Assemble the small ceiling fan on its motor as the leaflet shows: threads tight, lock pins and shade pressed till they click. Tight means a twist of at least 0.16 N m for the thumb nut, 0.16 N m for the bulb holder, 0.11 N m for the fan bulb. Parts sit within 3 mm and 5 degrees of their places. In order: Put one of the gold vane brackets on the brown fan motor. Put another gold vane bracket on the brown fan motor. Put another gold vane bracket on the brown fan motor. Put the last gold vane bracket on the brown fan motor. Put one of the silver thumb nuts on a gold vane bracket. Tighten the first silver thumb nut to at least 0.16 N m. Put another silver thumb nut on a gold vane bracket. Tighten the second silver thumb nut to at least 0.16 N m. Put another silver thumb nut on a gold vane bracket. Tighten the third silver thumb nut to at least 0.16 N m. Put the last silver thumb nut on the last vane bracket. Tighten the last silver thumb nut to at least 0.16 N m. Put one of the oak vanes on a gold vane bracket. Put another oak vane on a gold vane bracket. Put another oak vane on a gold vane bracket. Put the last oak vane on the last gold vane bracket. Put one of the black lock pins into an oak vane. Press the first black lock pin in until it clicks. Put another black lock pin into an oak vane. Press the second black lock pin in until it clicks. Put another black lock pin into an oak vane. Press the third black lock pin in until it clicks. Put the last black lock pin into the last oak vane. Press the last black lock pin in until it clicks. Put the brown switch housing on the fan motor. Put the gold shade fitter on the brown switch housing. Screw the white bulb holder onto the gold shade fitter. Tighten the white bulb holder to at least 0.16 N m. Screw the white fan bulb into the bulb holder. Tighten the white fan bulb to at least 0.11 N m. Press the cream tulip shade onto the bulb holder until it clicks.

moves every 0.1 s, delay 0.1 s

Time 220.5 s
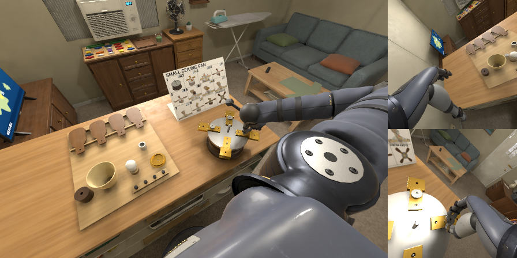C550 R565641365498600502574500567019t515529624i524563626m506563625r490543556l478542551e610554315 L384571240500600500565500424096t515512623i521394624m504394625r487393622l472396602e392548145 E460550

R499505501
hold
hold
hold
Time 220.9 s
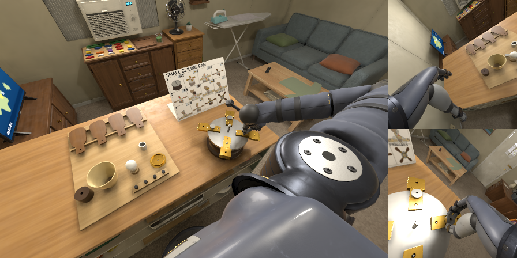C550 R565641366498600503574500567019t515529624i524563626m506562625r490543556l478542551e610554317 L384571241500600500565500424096t515512623i521394624m504394625r487393622l472396602e392548145 E460550

R499499500
R500495500
R500495501
R500498500
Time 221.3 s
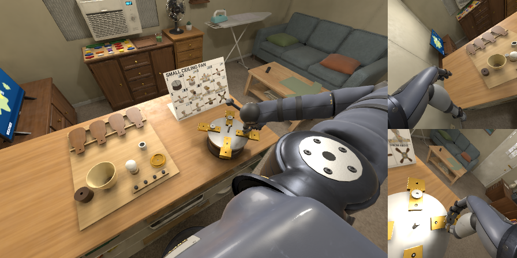C550 R565640365498600502574500567019t515529624i524563626m506562625r490543556l478542551e610554315 L384571240500600500565500424096t515512623i521394624m504394625r487393622l472396602e392548145 E460550

hold
hold
hold
R500504500
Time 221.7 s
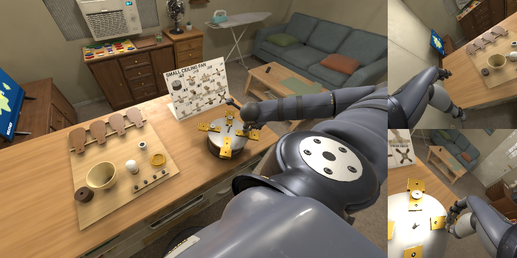C550 R565640365497600502574500567019t515529624i524563626m506562625r490543556l478542551e611554315 L384571240500600500565500424096t515512623i521394624m504394625r487393622l472396602e392548145 E460550

R500506500
R500507500
R499507500t504520494
hold
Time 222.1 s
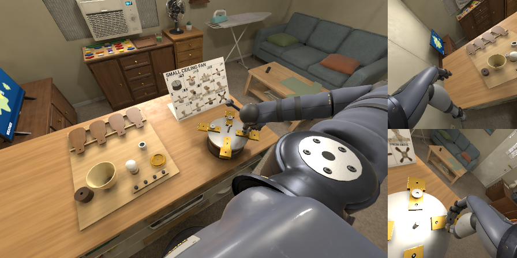C550 R565642365498600502574500567019t515529624i524563626m506562625r490543556l478542551e610554316 L384571240500600500565500424096t515512623i521394624m504394625r487393622l472396602e392548145 E460550

hold
hold
R501503500
R500506500500503500500
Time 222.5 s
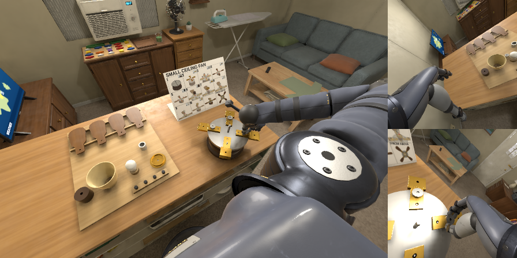C550 R565642365497600502574500567019t516529624i524563626m506562625r490543556l478542551e609554317 L384571240500600500565500424096t515512623i521394624m504394625r487393622l472396602e392548145 E460550

R500505500500521500500
R500503500500540500500
R499502500500549500500
R499502500499551500500
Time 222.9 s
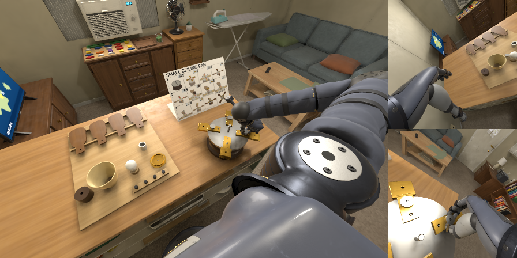C550 R565644365498600504594500534019t516529624i524563626m506562624r490543556l478542551e604555324 L384571241500600500565500424096t515512623i521394624m504394625r487393622l472396602e392548145 E460550

R500502500499551500500
R500502500499551500500
R500502500499551500500e485499515
R500502501500551500500
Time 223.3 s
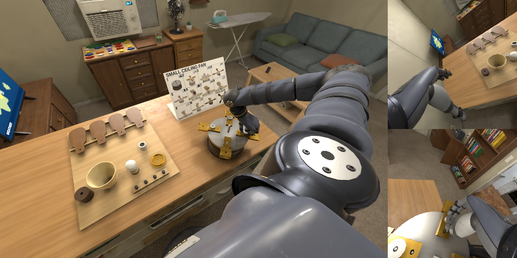C550 R564643365501600503592500460019t515529625i524563625m506562624r490543556l478542551e595556333 L384571240500600500565500424096t515512623i521394624m504394625r487393622l472396602e392548145 E460550

R501502501500550500500i497486495m500496499
R501502501500550500500
R501502501500551501500
R501502501500551501500
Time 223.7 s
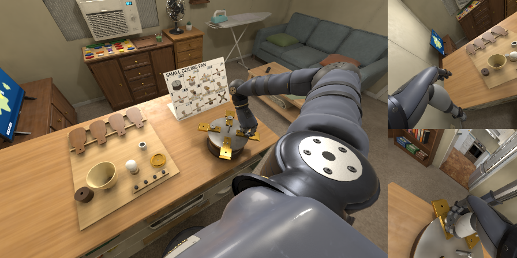C550 R564643366504600502540500408019t515529624i523563625m506562625r490543556l478542551e592556336 L384571240500600500565500424096t515512623i521394624m504394625r487393622l472396602e392548145 E460550

R501502501500551501500
R502502501500551500500
R502502500500551500500
R502502500501551501500
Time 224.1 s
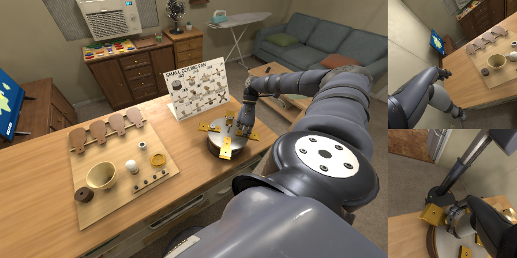C550 R564644366504600499466500406019t515529624i523563625m506562625r490543556l478542551e596556333 L384571240500600500565500424096t515512623i521394624m504394625r487393622l472396602e392548145 E460550

R502502500501551501500
R502502500500551500500e525495470
R502502500500551500500
R502502500501547501500t503515496i499490497m500496499e525496464 Le499501501
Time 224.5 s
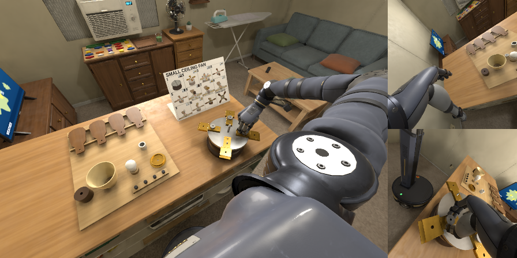C550 R564643366502600496411500455019t514529624i523563625m506562625r490543556l478542551e605553323 L384570240500600500565500424096t515512623i521394624m504394625r487393622l472396602e392548145 E460550

R502502500501530501500t501505499i500496499m500499500
Rt500499500i500501500m500501500
R502502500500502500500t500498500i499502500m500502500
R501502500t501497500i499503500m500503500
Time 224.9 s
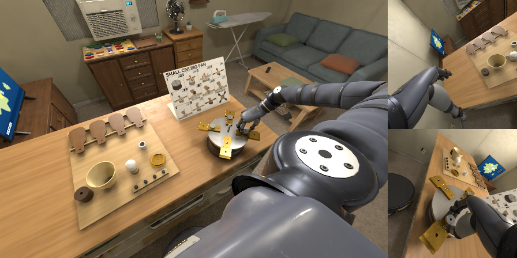C550 R564643366500600496401500490022t514528625i524565626m506564625r490543556l478542551e611552314 L384570241500600500565500424096t515512623i521394624m504394625r487393622l472396602e392548145 E460550

Rt501496500i499504500m500504500
Rt501494500i500507500m500508500r500498504l500498504
Rm500506500l500499503
Ri501503500r500498507l501498506
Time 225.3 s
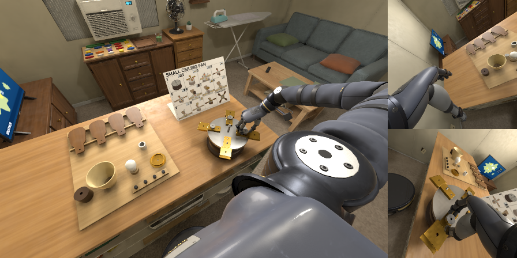C550 R564643366500600496401500490033t515522625i523571626m506571625r490542558l478541553e612552313 L384570240500600500565500424096t515512623i521394624m504394625r487393622l472396602e392548145 E460550

Rt500499500r500500504l501500503
Rr500500502l500500503
Rr500500502l500500502
hold
Rt500501500r500500502
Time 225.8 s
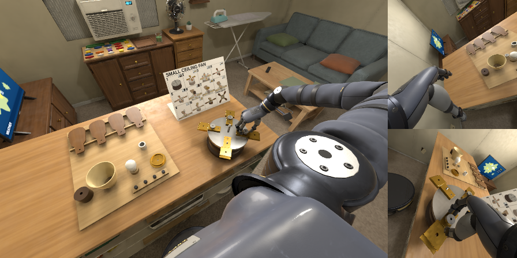C550 R564643366500600496401500490037t515521625i524572626m506572625r490541563l478540558e612552313 L384570240500600500565500424096t515512623i521394624m504394625r487393622l472396602e392548145 E460550

Rr500500502l500500501
R500501500501496500500
R500501499502477500500r500499501
R499500498503456501500l501499501
R499500499502446501500
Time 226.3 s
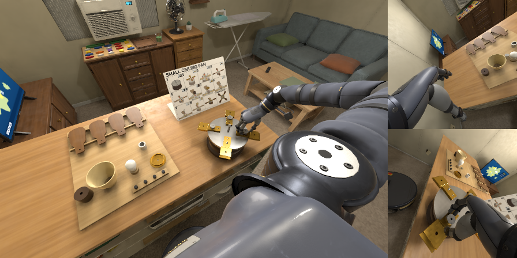C550 R564643366501600498403500476036t515521625i524572626m506572625r490541566l478540559e610553316 L384570241500600500565500424096t515512623i521394624m504394625r487393622l472396602e391548145 E460550

R499501500501444500500
R500501500500443500500
R501501500500443499500e475503527
R501501500500444499500
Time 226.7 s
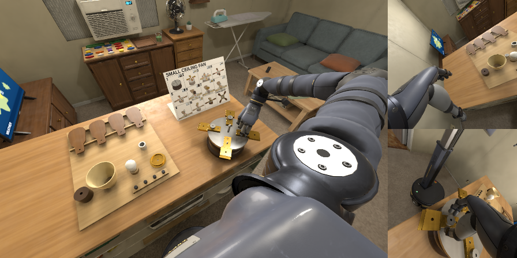C550 R564643365499600501452500412036t515521625i524572626m506572625r490540566l479539560e600555328 L384570240500600500565500424096t515512623i521394624m504394625r487393622l472396602e392548145 E460550

R500501500500444499500
R500502500500443499500e487499512
R500501500500443499500 Le499503501
R500500500500444499500e498498503
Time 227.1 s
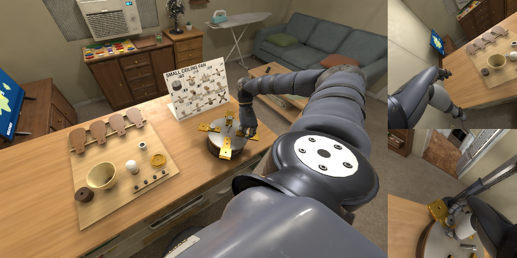C550 R564644365499600501533501406036t515521625i524572626m506573625r490540566l479539560e593556335 L384572240500600500565500424096t515512623i521394624m504394625r487393622l472396602e392548145 E460550

R500501500500444499500
R500501501500444499500
R501501500500444499500
R500501500500444500500
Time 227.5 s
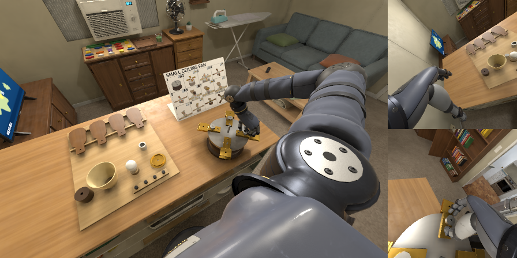C550 R565644366500600500593500462036t515521625i524572626m506573625r490540566l479539560e594556334 L384571240500600500565500424096t515512623i521394624m504394625r487393622l472396602e392548145 E460550

R499501499501445500500
R500501499501445500500
R500501500500448500500t500505500i500494500m500495500e528498465
R500501500500467500500
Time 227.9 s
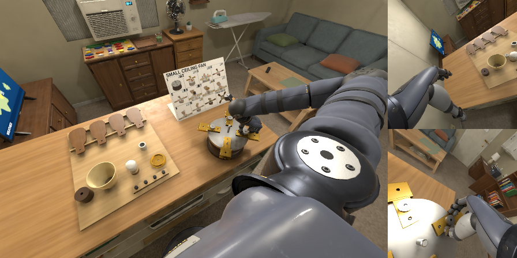C550 R564644366500600500590500543036t515521625i524572626m506573625r490540566l479539560e603555325 L384571240500600500565500424096t515512623i521394624m504394625r487393622l472396602e392548145 E460550

Rt500505500i500493500m500495500
R500501500t500505500i500493500m500495500
Rt500505500i500493500m500495500
Rt500500499i500498500m500495500
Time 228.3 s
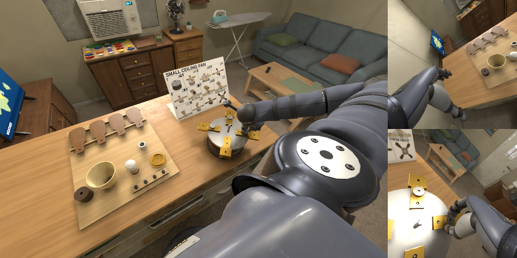C550 R564643366500600499574500568024t515526625i524565626m506566625r490540566l479539560e608554319 L384570241500600500565500424096t515512623i521394624m504394625r487393622l472396602e392548145 E460550

Rt500502499i499496499m500499499
Rt501510498i499493498m500497498r500500499l500500499
Rt502518496i498490497m500494497r500500497l500500497
Rt502523493i498488496m499491497l501500497
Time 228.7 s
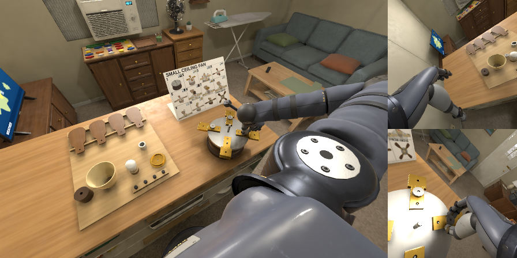C550 R564643366500600500574500567022t515527624i524563626m506564625r490540566l479539560e608554319 L384570240500600500565500424096t515512623i521394624m504394625r487393622l472396602e392548145 E460550

R500501500500504500500r500500497
R501501500500523500500i498487496r500500497l501501497
R501502500500544500500
R501502500500554500500m500491496r500500497l500500498
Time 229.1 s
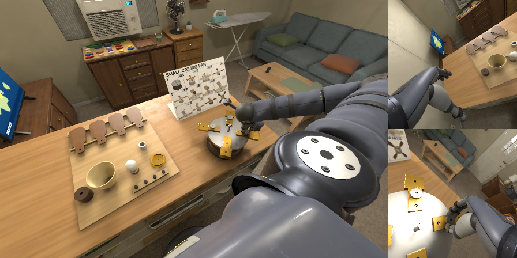C550 R564643366500600500583500556019t515529624i525562626m506563625r491540562l480539556e606554322 L384570241500600500565500424096t515512623i521394624m504394625r487393622l472396602e392548145 E460550

R501501500499556500500i497489496r500500497l500500498e476500526
R501501499499556500500
R501502499500556500500
R501501499500556500500t504522493r499501498l500501498
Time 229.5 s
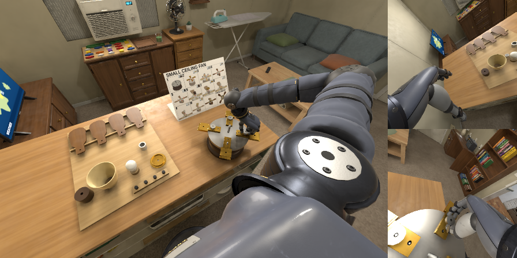C550 R565644366500600500597500477019t513528624i524561626m506563625r491540559l479540553e596556333 L384571240500600500565500424096t515512623i521394624m504394625r487393622l472396602e392548144 E460550

R500501499499555500500e493499507
R500502499499555500500
R500501499500556501500m500492497r500502499l500501499
R501501499500556501500
